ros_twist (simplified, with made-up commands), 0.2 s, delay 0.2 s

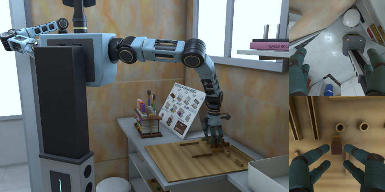R 286 -583 77, 0 0 -100, -82 -57 0, 27, tips 18 -21 131, 19 22 131, -19 21 131, -19 -21 131. L 353 334 451, 0 0 -100, 0 -100 0, 112, tips 19 66 131, 19 -66 131, -19 -66 131, -19 66 131. Base. Camera -952 -696 568, 91 35 -21, 36 -93 -1

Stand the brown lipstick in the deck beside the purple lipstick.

right_twist: {linear: {x: 0.000, y: 0.000, z: 0.000}, angular: {x: 0.00, y: 0.00, z: 0.00}}
right_gripper: {position: 0.016}
right_thumb: {thumb_x: 0.000, thumb_y: 0.005, thumb_z: 0.000}
right_index: {index_x: 0.000, index_y: -0.008, index_z: -0.004}
right_middle: {middle_x: 0.000, middle_y: 0.000, middle_z: 0.000}
right_ring: {ring_x: 0.000, ring_y: 0.000, ring_z: 0.000}
left_twist: {linear: {x: 0.000, y: 0.000, z: 0.000}, angular: {x: 0.00, y: 0.00, z: 0.00}}
left_gripper: {position: 0.112}
left_thumb: {thumb_x: 0.000, thumb_y: 0.000, thumb_z: 0.000}
left_index: {index_x: 0.000, index_y: 0.000, index_z: 0.000}
left_middle: {middle_x: 0.000, middle_y: 0.000, middle_z: 0.000}
left_ring: {ring_x: 0.000, ring_y: 0.000, ring_z: 0.000}
cmd_vel: {linear: {x: 0.000, y: 0.000}, angular: {z: 0.00}}
